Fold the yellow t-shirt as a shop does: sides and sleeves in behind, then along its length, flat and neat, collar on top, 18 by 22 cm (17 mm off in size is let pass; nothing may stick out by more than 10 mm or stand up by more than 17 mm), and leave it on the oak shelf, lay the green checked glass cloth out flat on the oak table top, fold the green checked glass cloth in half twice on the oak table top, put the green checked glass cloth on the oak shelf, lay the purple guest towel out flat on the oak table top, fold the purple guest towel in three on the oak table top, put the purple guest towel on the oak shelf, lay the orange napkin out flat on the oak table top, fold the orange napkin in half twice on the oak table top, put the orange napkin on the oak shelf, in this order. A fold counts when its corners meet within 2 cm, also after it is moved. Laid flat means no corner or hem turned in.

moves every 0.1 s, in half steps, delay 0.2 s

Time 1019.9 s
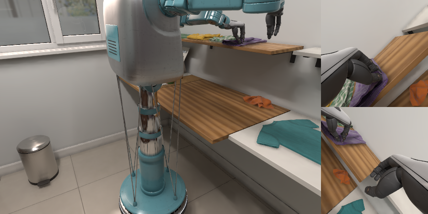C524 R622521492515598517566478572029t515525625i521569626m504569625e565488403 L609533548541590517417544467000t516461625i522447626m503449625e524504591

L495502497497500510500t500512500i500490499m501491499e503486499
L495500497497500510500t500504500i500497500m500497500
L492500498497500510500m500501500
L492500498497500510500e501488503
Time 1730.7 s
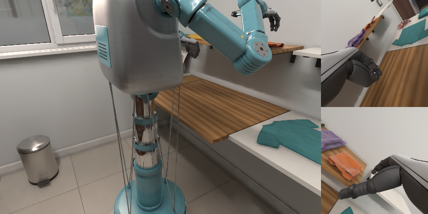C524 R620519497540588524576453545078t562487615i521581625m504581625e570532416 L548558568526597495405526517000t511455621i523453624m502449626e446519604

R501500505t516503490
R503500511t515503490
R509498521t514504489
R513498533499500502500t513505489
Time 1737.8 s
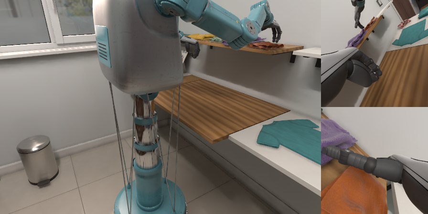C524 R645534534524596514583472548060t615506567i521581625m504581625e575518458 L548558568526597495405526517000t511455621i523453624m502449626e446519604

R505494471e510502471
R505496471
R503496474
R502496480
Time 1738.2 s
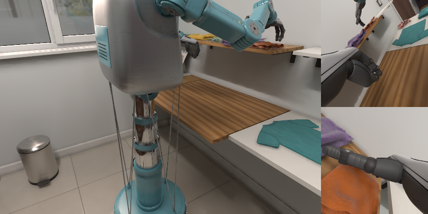C524 R646533528524596514583472548060t615506567i521581625m504581625e576518453 L548558568526597495405526517000t511455621i523453624m502449626e446519604

R502498489
hold
R500500500
hold
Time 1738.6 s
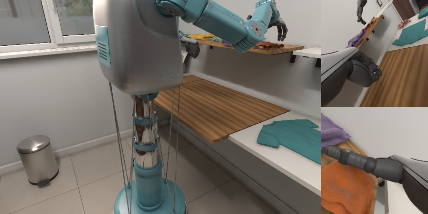C524 R646532525524596514583472548060t615506567i521581625m504581625e577519450 L548558568526597495405526517000t511455621i523453624m502449626e446519604

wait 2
R498502499
R493504496
R488506493
R486508492
R487510490
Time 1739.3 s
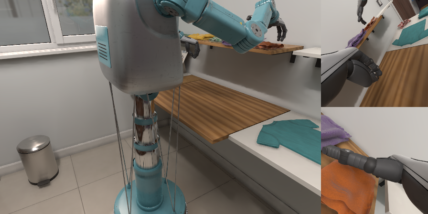C524 R645532524524596514583472548060t615506567i521581625m504581625e577519449 L548558568526597495405526517000t511455621i523453624m502449626e446519604

R491508492
R493510496
R496510500
R500510500
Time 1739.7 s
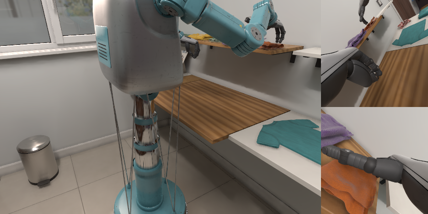C524 R643534523524596514583472548060t615506567i521581625m504581625e576522447 L548558568526597495405526517000t511455621i523453624m502449626e446519604

R503508502
R503508502
R505506503
R507506504
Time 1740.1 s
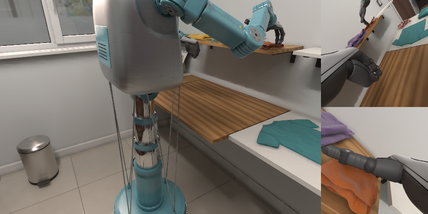C524 R643536523524596514583472548060t615506567i521581625m504581625e576523446 L548558568526597495405526517000t511455621i523453624m502449626e446519604

R507504504
R507504504
R509504505
R509504505
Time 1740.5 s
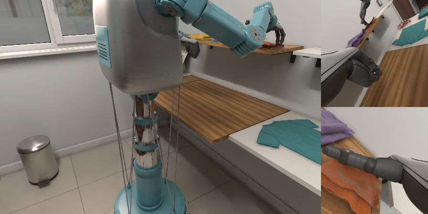C524 R644538524524596514583473548060t615506567i521581625m504581625e576523447 L548558568526597495405526517000t511455621i523453624m502449626e446519604

R508504502
R505502503
R503502502
hold
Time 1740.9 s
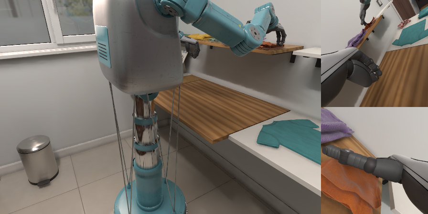C524 R646538524524596514583473548060t615506567i521581625m504581625e576522448 L548558568526597495405526517000t511455621i523453624m502449626e446519604

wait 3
R500502500
R500504500
R498504499
R496506500
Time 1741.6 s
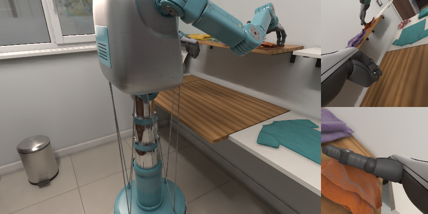C524 R646539525524596514583472548060t615506567i521581625m504581625e576522449 L548558568526597495405526517000t511455621i523453624m502449626e446519604

R497506498
R498506499
R498506499
hold
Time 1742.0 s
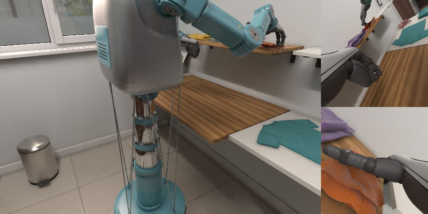C524 R646540524524596514583472548060t615506567i521581625m504581625e576523448 L548558568526597495405526517000t511455621i523453624m502449626e446519604

R500506500
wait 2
R500504500
R500502500
R500498500
R500492500
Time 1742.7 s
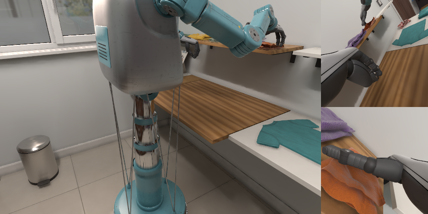C524 R646540524524596514583472548060t615506567i521581625m504582625e575523448 L548558568526597495405526517000t511455621i523453624m502449626e446519604

R500486500
R500482500
R499482502
R499482502
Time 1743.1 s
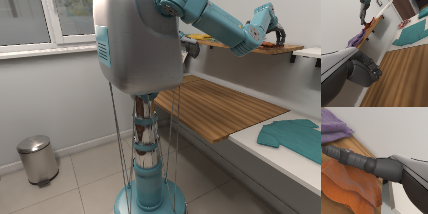C524 R646538524524596514583472548060t615506567i521581625m504581625e576522448 L548558568526597495405526517000t511455621i523453624m502449626e446519604

R501482503
R500480504
R499480506
R499482506
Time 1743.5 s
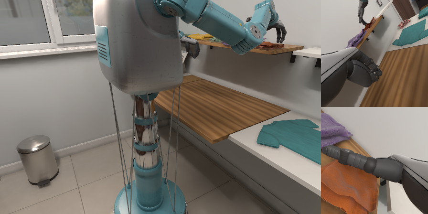C524 R646534525524596514583473548060t615506567i521581625m504581625e576521449 L548558568526597495405526517000t511455621i523453624m502449626e446519604

R500488504
R501494503
hold
R500498500
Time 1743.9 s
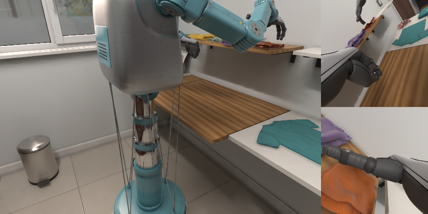C524 R645531526524596514583473548060t615506567i521581625m504581625e577519451 L548558568526597495405526517000t511455621i523453624m502449626e446519604

hold
hold
R502502501
R504504500
R509506501
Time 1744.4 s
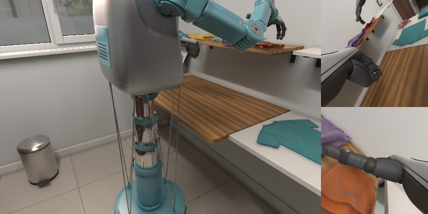C524 R645530526524596514583472548060t615506567i521581625m504581625e577518451 L548558568526597495405526517000t511455621i523453624m502449626e446519604

R512510500
R513514501
R515514502
R513514501
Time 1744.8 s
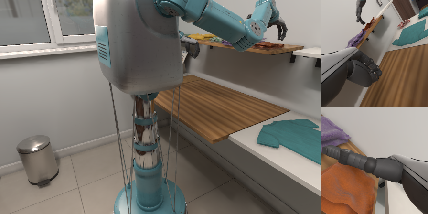C524 R647532526524596514583473548060t615506567i521581625m504581625e577518451 L548558568526597495405526517000t511455621i523453624m502449626e446519604

R509512501
R504512500
R502512501
R498512499
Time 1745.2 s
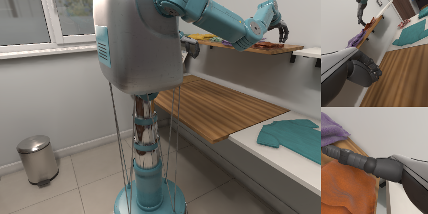C524 R650535526524596514583473548060t615506567i521581625m504581625e577518452 L548558568526597495405526517000t511455621i523453624m502449626e446519604

R497508498
R495506497
R495504497
R493504496
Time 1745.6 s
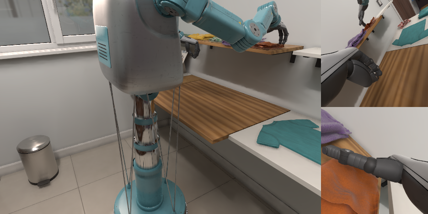C524 R650537526524596514583473548060t615506567i521581625m504581625e577519452 L548558568526597495405526517000t511455621i523453624m502449626e446519604

R493506496
R495506497
R494504499
hold
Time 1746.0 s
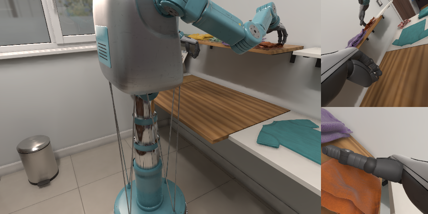C524 R648538526524596514583472548060t615506567i521581625m504581625e576521451 L548558568526597495405526517000t511455621i523453624m502449626e446519604

hold
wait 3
R498502499
R498504499
R500506500
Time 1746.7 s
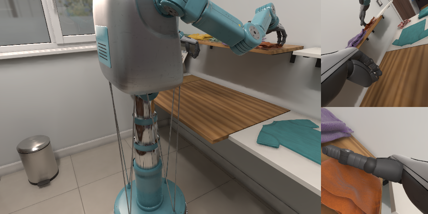C524 R647539525524596514583472548060t615506567i521581625m504581625e576521450 L548558568526597495405526517000t511455621i523453624m502449626e446519604

R500506500
R498508499
hold
hold
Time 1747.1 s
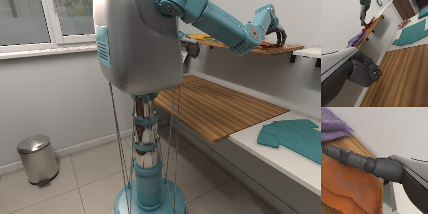C524 R647540525524596514583472548060t615506567i521581625m504581625e576522450 L548558568526597495405526517000t511455621i523453624m502449626e446519604

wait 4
R500498500
R500492500
R500486500
R500482500
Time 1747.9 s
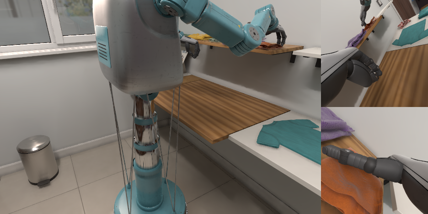C524 R647540525524596514583472548060t615506567i521581625m504581625e575522450 L548558568526597495405526517000t511455621i523453624m502449626e446519604

R500480500
R500476500499498502500
R502474501498496503500
R500472500497494505500
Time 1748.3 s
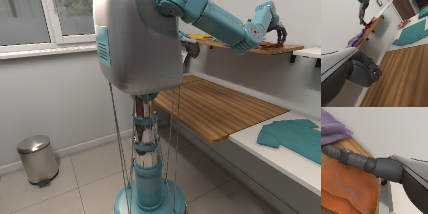C524 R647536525524596514583473548060t615506567i521581625m504581625e576521450 L548558568526597495405526517000t511455621i523453624m502449626e446519604

R499472502495490509500
R499472502495490509500
R499474502495490509500
R500482500496492507500
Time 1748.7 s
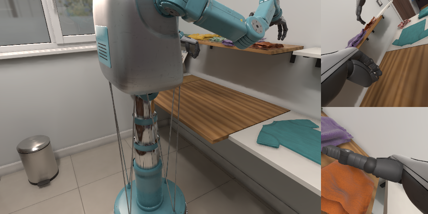C524 R647530525518598512582478553060t615506567i521581625m504581625e578516451 L548558568526597495405526517000t511455621i523453624m502449626e446519604

R500490500
R500496500
hold
hold
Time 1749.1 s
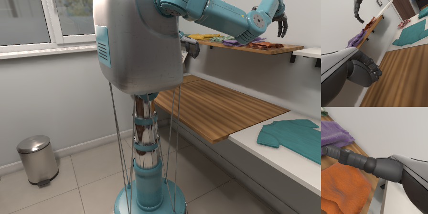C524 R646527525514598511580482557060t615506567i521581625m504581625e580512453 L548558568526597495405526517000t511455621i523453624m502449626e446519604

hold
R500500500497498501500t480489527i500494500m500495501
Rt451485547i500489500m500489501
R499500502498496503500t421492550i500488500m500488500
R500500504498494503500t420504532i500487500m500487500
R500498504495492504500t446507512i500489500m500494500
